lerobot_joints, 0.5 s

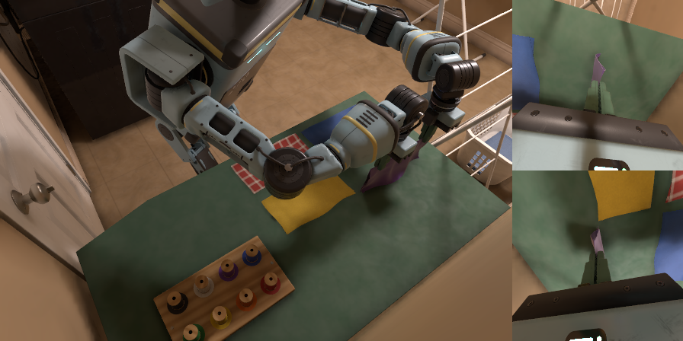R joints 102 9 -72 80 70 -102 -1, 544 -14 921, 5 -1 -100, -92 40 -5, 2. L joints 103 22 -69 72 72 -98 -69, 618 149 921, 5 -2 -100, 91 -42 6, 2. Torso joints 410. Base. Camera 549 -650 1645, -31 49 -81, 84 54 0
{"right_j1.pos": 102.3, "right_j2.pos": 9.2, "right_j3.pos": -71.9, "right_j4.pos": 79.8, "right_j5.pos": 70.3, "right_j6.pos": -102.1, "right_j7.pos": -0.7, "right_grip.pos": 2, "left_j1.pos": 103.3, "left_j2.pos": 22.2, "left_j3.pos": -69.2, "left_j4.pos": 71.9, "left_j5.pos": 72.2, "left_j6.pos": -97.8, "left_j7.pos": -68.9, "left_grip.pos": 2, "t1.pos": 409.7, "forward.pos": 0.0, "left.pos": 0.0, "turn_left.pos": 0.0}

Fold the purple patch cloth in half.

{"right_j1.pos": 98.4, "right_j2.pos": 9.1, "right_j3.pos": -77.0, "right_j4.pos": 90.5, "right_j5.pos": 62.2, "right_j6.pos": -101.1, "right_j7.pos": 9.4, "right_grip.pos": 0, "left_j1.pos": 95.3, "left_j2.pos": 32.8, "left_j3.pos": -68.3, "left_j4.pos": 90.6, "left_j5.pos": 67.7, "left_j6.pos": -90.4, "left_j7.pos": -62.0, "left_grip.pos": 1, "t1.pos": 409.7, "forward.pos": 0.2, "left.pos": -0.1, "turn_left.pos": 0.0}
